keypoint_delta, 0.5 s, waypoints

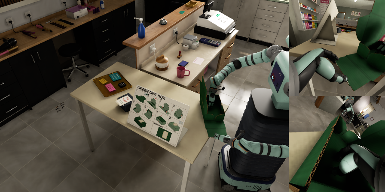R 500 1238 1302, -6 100 4, -32 1 -95, 29, tips 13 18 105, 17 60 105, 3 60 105. L 497 1208 973, 12 61 78, 99 0 -15, 53, tips 12 -6 105, 18 -72 105, 4 -72 105. Base. Camera 2113, -1 65 76, 100 2 0

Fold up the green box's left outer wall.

R499512501503499507500501499t500500500i501503502m500500500 L507508500497499501497499499t500500500i500500500m500500500 B500500500
